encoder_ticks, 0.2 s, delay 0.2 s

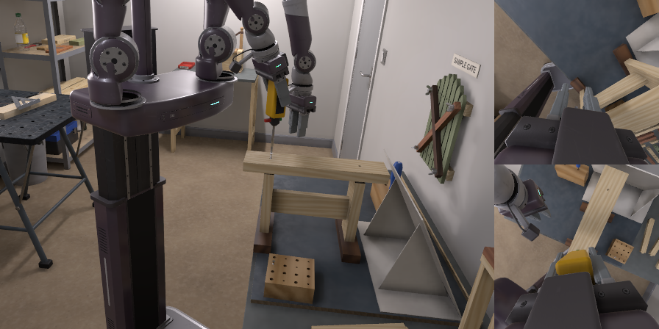R joints -48 2 31 104 17 21 -29, 321 139 1279, 18 36 -92, 89 -46 0, 46. L joints 30 1 55 108 1 16 39, 292 321 1131, 1 0 -100, 94 -35 1, 30. Torso joints 964. Base. Camera 877 -829 1572, -51 76 -41, 82 58 6
1497,2069,2405,3233,2243,2282,1716,46,2387,2064,2671,3273,2056,2227,2495,30,964,0,0,2048

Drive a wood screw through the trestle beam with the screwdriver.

1497,2076,2419,3231,2259,2263,1698,36,2387,2066,2670,3271,2056,2229,2495,30,963,0,0,2048
